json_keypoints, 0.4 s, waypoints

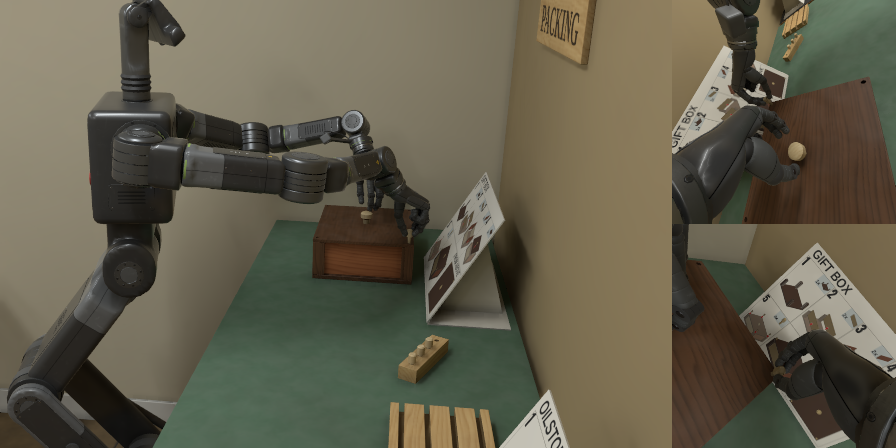R 652 31 145, 2 5 -100, 97 23 3, 8, tips 16 35 124, 24 59 125, 7 57 125, -10 43 56, -22 42 51. L 576 199 170, 2 -2 -100, -28 96 -2, 51, tips 15 -14 125, 24 -79 126, 6 -80 126, -10 -41 66, -22 -39 59. Base. Camera 158 -1709 766, 16 93 -32, 99 -16 3
{"right": {"points": [649.8, 24.8, 265.1, 638.8, 27.6, 144.8, 666.1, 33.9, 145.7], "thumb": [15.8, 35.4, 123.6], "index": [23.6, 59.5, 125.0], "middle": [6.7, 57.3, 124.6], "ring": [-9.8, 42.8, 56.1], "little": [-21.9, 41.8, 50.7]}, "left": {"points": [573.4, 201.0, 290.3, 566.2, 233.1, 169.6, 585.9, 165.2, 171.1], "thumb": [15.0, -13.6, 124.6], "index": [23.7, -79.1, 125.8], "middle": [6.4, -79.7, 125.6], "ring": [-9.9, -40.7, 65.5], "little": [-21.6, -38.8, 59.3]}, "base": [0.0, 0.0, 0.000]}

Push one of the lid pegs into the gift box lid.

{"right": {"points": [652.1, 26.0, 258.6, 644.7, 29.9, 138.5, 664.2, 34.4, 139.1], "thumb": [17.5, 47.1, 119.6], "index": [22.1, 51.9, 122.3], "middle": [6.3, 51.6, 122.0], "ring": [-10.0, 43.0, 56.1], "little": [-21.6, 41.8, 50.6]}, "left": {"points": [573.2, 201.0, 290.3, 566.0, 233.2, 169.7, 585.7, 165.3, 171.1], "thumb": [14.8, -13.2, 124.6], "index": [23.7, -79.7, 125.8], "middle": [5.9, -79.6, 125.6], "ring": [-9.9, -40.8, 64.7], "little": [-21.1, -39.3, 59.0]}, "base": [0.0, 0.1, 0.000]}
